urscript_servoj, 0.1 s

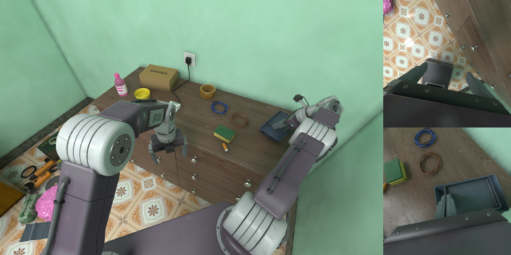R joints 62 72 36 32 71 -97, 437 -610 71, 48 18 -86, 41 -91 4, 2. L joints -36 38 90 0 52 36, 403 -59 102, 0 0 -100, 0 -100 0, 110. Torso joints 618. Camera 16 -27 727, 62 -20 -75, -31 -95 0
servoj([1.0776, 1.2547, 0.6269, 0.5645, 1.2384, -1.6966]) # right
rq_move(251) # right
servoj([-0.6198, 0.6579, 1.5708, 0.0007, 0.9135, 0.6201]) # left
rq_move(0) # left
set_torso([0.618])

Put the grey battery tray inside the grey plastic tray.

servoj([1.0783, 1.2941, 0.6470, 0.5819, 1.1930, -1.7171]) # right
rq_move(255) # right
